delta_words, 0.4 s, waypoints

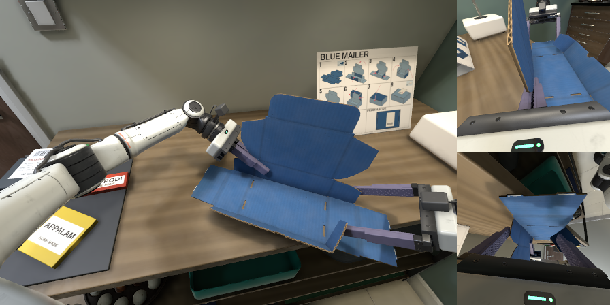R 299 428 273, -71 54 44, -55 -5 -83, 127. L 103 431 409, 80 50 -33, -36 -4 -93, 2. Base. Head 20 42. Camera 474, 0 67 74, 100 0 0

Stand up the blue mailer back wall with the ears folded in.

R left 44 up 3 near 7 tipnear 1 ccw 9 close 40 L up 2 tipaway 1 tipleft 1 close 2
